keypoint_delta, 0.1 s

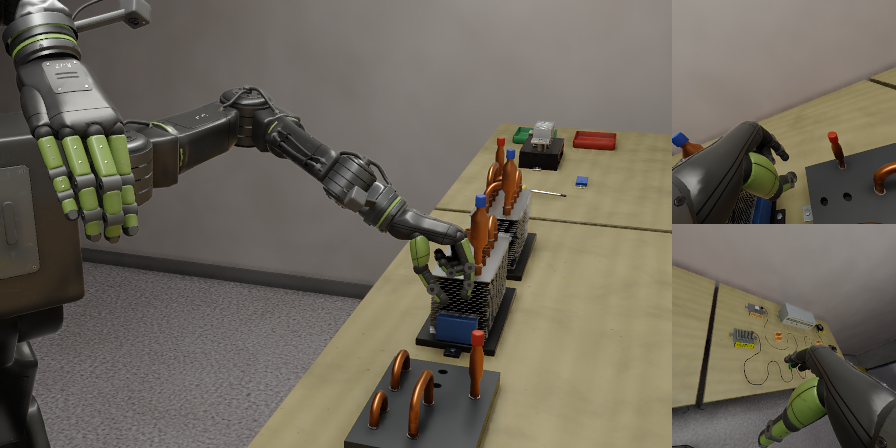R -220 231 746, 0 100 0, 59 0 -81, 96, tips 15 -12 123, 21 106 124, 4 106 125, -13 107 122, -28 104 102. L 170 475 1122, 28 92 -29, -94 32 10, 8, tips 15 -30 124, 16 -63 125, 6 -44 74, -10 -40 66, -21 -40 59. Base. Camera 610, 0 31 95, 100 0 0

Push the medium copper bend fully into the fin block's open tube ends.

L456531491510495493501496496t500499500i500500500m500500500r500500499l500500500 B500500500
